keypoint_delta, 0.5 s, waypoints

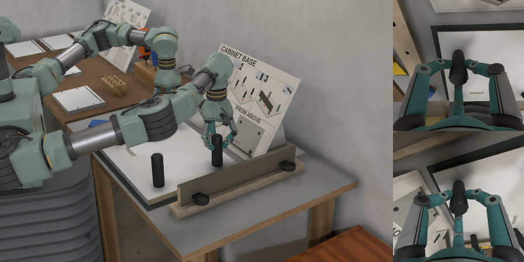R 41 761 1363, 0 100 0, -97 0 25, 27, tips 0 -21 146, 19 11 146, -19 11 146. L -113 762 1620, 0 100 -1, 86 -1 -50, 27, tips 0 21 146, 18 -11 145, -19 -11 145. Base. Camera 858, -1 47 88, 100 3 0

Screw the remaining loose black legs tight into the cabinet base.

R500499500456501478542501519t500523488i473483481m526484483 L500500499453499492547499508t500478488i476516484m524516484 B500500500
